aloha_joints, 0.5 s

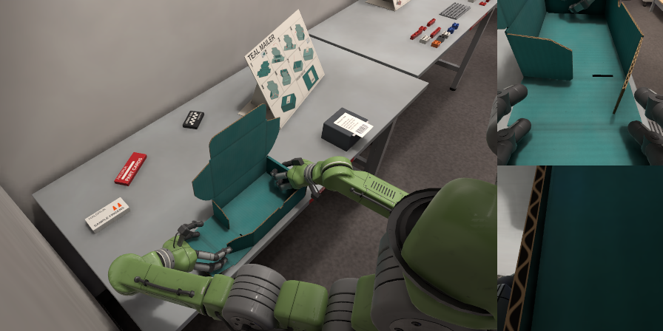R joints -12 -24 30 94 1 -60 -55, 562 -146 35, 77 -5 -63, 5 100 -2, 4, tips 18 -10 146, 18 10 142, -18 9 144, -18 -10 146. L joints 23 16 46 16 101 -130 23, 536 179 51, -2 -86 -51, -100 3 0, 97, tips 18 57 146, 18 -56 147, -18 -56 147, -18 56 147. Torso joints 766. Base. Camera 103 462 893, 48 -48 -73, -73 -68 -2
[0.403, 0.275, 0.804, 0.272, 1.761, -2.278, 0.404, 0.77, 0.018, 0.057, 0.146, 0.018, -0.056, 0.147, -0.018, -0.056, 0.147, -0.018, 0.056, 0.147, -0.214, -0.410, 0.517, 1.645, 0.010, -1.051, -0.965, 0.03, 0.018, -0.010, 0.146, 0.018, 0.010, 0.142, -0.018, 0.009, 0.144, -0.018, -0.010, 0.146, 0.766, 0.000, 0.000, 0.000]

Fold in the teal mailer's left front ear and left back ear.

[0.402, 0.189, 0.845, 0.308, 1.771, -2.236, 0.395, 0.71, 0.018, 0.052, 0.147, 0.018, -0.052, 0.147, -0.018, -0.052, 0.147, -0.018, 0.052, 0.147, -0.224, -0.413, 0.487, 1.638, -0.056, -0.979, -0.956, 0.00, 0.018, 0.002, 0.140, 0.018, -0.003, 0.136, -0.018, -0.012, 0.132, -0.018, 0.011, 0.136, 0.765, 0.000, 0.000, 0.000]
